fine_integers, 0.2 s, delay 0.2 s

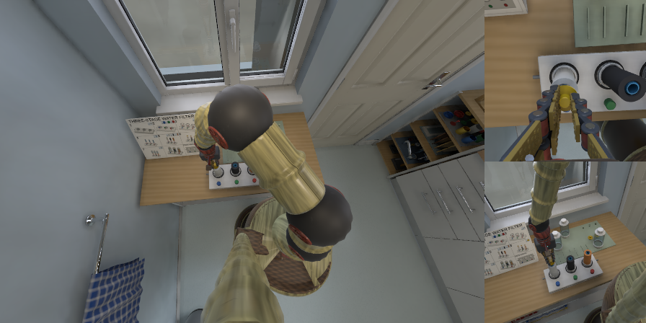R 310 422 200, 0 0 -100, 28 -96 0, 13. Camera 30 209 1065, 35 7 -93, 20 -98 0
31016,42215,19986,31081,4428,-37,1333

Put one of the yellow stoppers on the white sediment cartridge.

30967,42327,18040,31073,4431,-42,16
